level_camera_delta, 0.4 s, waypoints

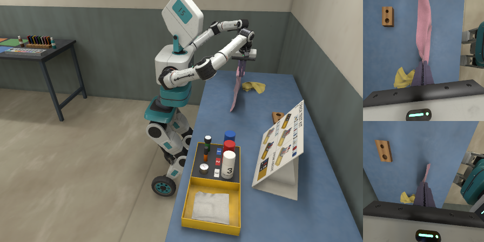R 349 614 1371, 6 97 25, -97 0 24, 2. L 394 648 1614, 0 97 -26, -100 0 1, 3. Base. Camera 888, -1 57 82, 100 1 0

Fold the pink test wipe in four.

R493486498500501500502 L492485499500500500503 B500500500
